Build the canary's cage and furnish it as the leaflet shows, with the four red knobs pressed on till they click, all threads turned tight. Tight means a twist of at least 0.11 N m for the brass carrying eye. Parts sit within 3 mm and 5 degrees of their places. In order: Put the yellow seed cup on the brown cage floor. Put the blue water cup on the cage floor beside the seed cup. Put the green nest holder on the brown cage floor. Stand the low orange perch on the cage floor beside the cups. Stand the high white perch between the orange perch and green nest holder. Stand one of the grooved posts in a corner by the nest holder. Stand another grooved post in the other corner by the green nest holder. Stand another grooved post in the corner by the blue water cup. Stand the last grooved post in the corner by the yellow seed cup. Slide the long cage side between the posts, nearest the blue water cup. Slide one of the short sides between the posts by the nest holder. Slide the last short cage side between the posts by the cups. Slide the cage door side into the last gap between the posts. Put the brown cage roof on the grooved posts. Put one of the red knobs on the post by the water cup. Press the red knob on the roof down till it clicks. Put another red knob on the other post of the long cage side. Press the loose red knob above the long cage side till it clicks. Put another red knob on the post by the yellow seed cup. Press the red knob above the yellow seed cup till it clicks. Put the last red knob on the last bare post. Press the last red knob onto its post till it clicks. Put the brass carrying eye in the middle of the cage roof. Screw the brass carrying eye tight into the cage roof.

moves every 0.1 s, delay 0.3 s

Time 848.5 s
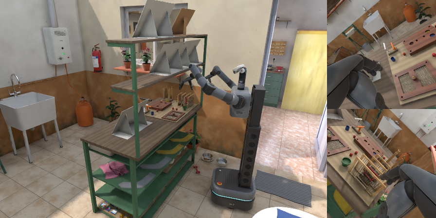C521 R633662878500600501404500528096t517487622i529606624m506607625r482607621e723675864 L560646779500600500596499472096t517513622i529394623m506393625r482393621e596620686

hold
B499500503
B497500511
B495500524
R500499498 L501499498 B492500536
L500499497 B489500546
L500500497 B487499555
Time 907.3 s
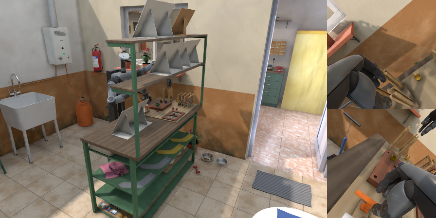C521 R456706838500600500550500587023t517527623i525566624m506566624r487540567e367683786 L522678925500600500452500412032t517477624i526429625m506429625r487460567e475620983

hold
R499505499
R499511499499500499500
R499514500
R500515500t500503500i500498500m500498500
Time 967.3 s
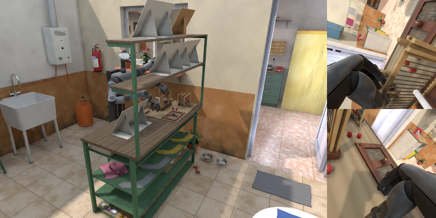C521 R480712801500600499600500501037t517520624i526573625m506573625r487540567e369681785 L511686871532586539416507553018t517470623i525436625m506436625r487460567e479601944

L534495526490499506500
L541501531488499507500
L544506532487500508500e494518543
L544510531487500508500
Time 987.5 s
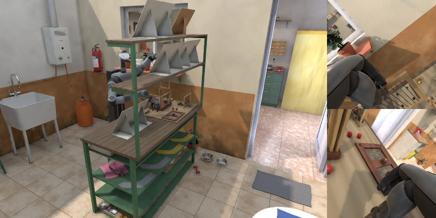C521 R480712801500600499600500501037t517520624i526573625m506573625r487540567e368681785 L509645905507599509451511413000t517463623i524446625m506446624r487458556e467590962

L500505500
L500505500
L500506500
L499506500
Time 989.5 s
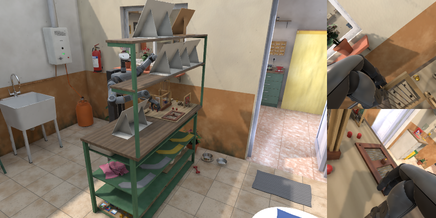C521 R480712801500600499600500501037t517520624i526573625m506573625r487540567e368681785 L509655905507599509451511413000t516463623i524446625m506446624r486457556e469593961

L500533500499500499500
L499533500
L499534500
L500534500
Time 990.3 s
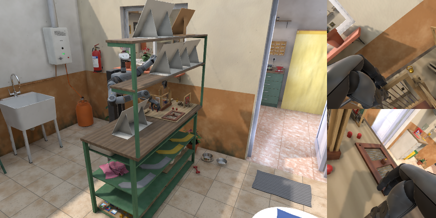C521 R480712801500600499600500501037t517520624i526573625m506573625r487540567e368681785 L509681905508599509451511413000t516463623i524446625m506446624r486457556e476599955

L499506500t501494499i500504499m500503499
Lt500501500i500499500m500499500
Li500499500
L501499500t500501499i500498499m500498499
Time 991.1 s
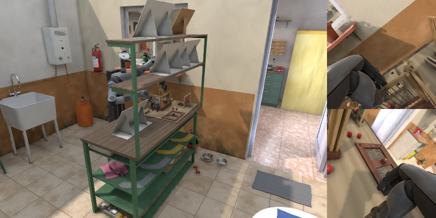C521 R480712801500600499600500501037t517520624i526573625m506573625r487540567e369681785 L509688905508599509451511413005t516465623i524444625m506444624r486457556e477600953

L509476498502509502500t501501500r500501505
L514482496502513503500r500501505
L520488494502515503500r500501504
L525492493502516503500r500501503
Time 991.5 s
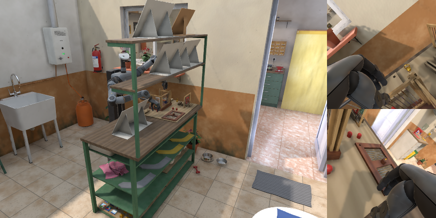C521 R480712801500600499600500501037t517520624i526573625m506573625r487540567e369681785 L511677904507599509444511418018t516471623i525436625m506437624r487458562e474597958

L526497493502517503500
L526500492502517502500
L526503493503517502500e506508501
L527505493503518502500e507509501
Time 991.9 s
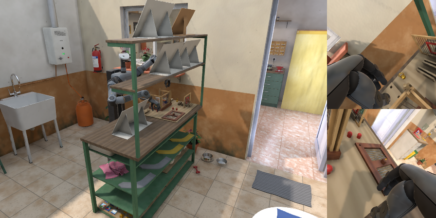C521 R480712801500600499600500501037t517520624i526573625m506573625r487540567e369681785 L521673901504599511425510435018t517470623i525436625m506436624r487460566e474598959

L527507493503517502500
L526507493503517502500
L525508493503517501500
L525509493503517501500
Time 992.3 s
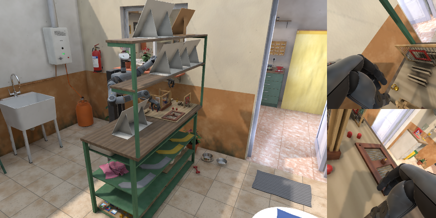C521 R480712801500600499600500501037t517520624i526573625m506573625r487540567e368681785 L531674898503599514412509454018t517470623i525436625m506436624r487460566e477601959

L525509493504518501500
L525508493504518501500
L525509493503517500500
L525509492503517500500
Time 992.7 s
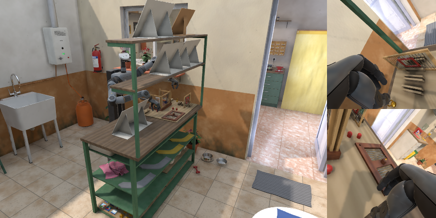C521 R480712801500600499600500501037t517520624i526573625m506573625r487540567e368681785 L544678895505598520402509482018t517470623i525436625m506436624r487460566e479604957

L525509492503517500500
L525509493503517500500
L525509493504517499500
L524510493504517499500
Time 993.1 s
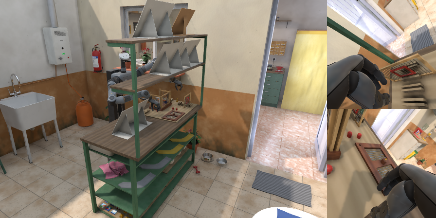C521 R480712801500600499600500501037t517520624i526573625m506573625r487540567e368681785 L556682892510597524401508509018t517470623i525436625m506436624r487460566e482608955

L523510493503517499500
L523509493502516499500
L521508495502513499500
L518508495502511499500
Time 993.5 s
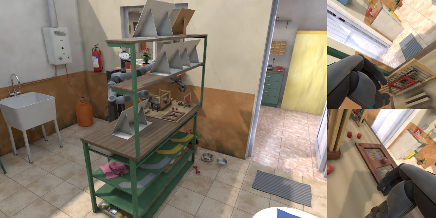C521 R480712801500600499600500501037t517520624i526573625m506573625r487540567e368681785 L565686889516595527405507532018t517470623i525436625m506436624r487460566e485613952

L514507496501507499500
L511507498500503499500
L506504499
hold
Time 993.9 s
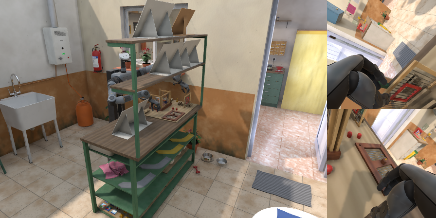C521 R480712801500600499600500501037t517520624i526573625m506573625r487540567e368681785 L574689887522594527413506549018t517470623i525436625m506436624r487460566e488618950

hold
hold
R507500501 L501505501
R517500502 L502510502500501500500
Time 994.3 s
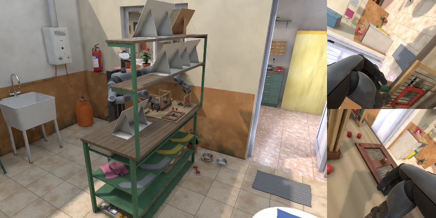C521 R480712801500600499600500501037t517520624i526573625m506573625r487540567e368681785 L577690886523594526414507550018t517470623i525436625m506436624r487460566e488620949

R527501503 L503514503
R535501504 L504514504500500501500t500498500i500504499m500502500
R542501505 L503512504t500496500i499506499m500504500
R546501505500500499500 L502509503i500505500m500504500
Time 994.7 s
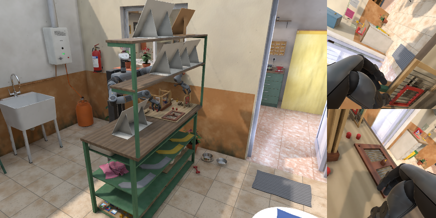C521 R485712802500600500600500501037t517520624i526573625m506573625r487540567e375681787 L577693887523594526414507551018t517470623i525436625m506436624r487460566e489621949

R547501505 Lt500497500i500503500m500505500
R547501506 Lt500497500i500504500m500505500
R545501506 Lt500497500i500504500m500505500
R542502506 Lt500497500i500504500m500505500
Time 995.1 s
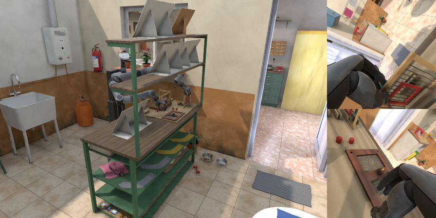C521 R504712804500600500600500501037t517520624i526573625m506573625r487540567e394679793 L578698889522594526414506551010t517467623i525441624m506440624r487460566e490623949

R536502504 Lt500501500i500504500m500502500
R529502503 L500499501t500497499i500501499m500502499
R520502502 L499491501t501486496i500505498m500505497r500500498e499494499
R513502501 L499482500t503476491i499509496m500509495r500500497
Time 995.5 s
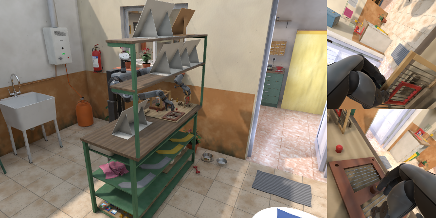C521 R523713806499600501600501501037t517520624i526573625m506573625r487540567e411673804 L578698888522594526414506551004t517465624i524445625m506445625r487460566e489623949

R506502500 L499473499t503475489i499511495m500511494
L496469500t503476490i499513495m500512494r500500497
R499500500 L488465500m500513493r500500497
L478463499
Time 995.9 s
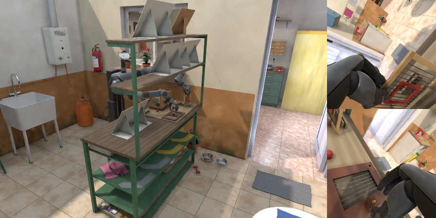C521 R531714807500600501600500501037t517520624i526573625m506573625r487540567e418670810 L578693889522594526414506551001t517462623i524445624m506445624r487460564e488620950

L470462499m500512494r500500497
L464461498
L461462498
L459464498r500499498
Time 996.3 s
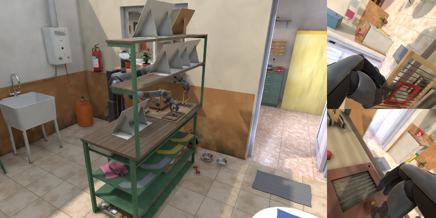C521 R531715807500600501600500501037t517520624i526573625m506573625r487540567e418670810 L572678888523594526414506551000t517462623i524445625m506446624r487460561e484612956

L458466497e484483515
L456468496
L454471496r500499499
L453473496
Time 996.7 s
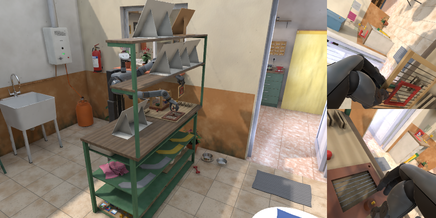C521 R531715807500600501600500501037t517520624i526573625m506573625r487540567e418670810 L552660888523594526414507551000t517462623i524445625m506446624r487459558e477605965

L452476497
L450481498
L448486498
L446490500e488492508
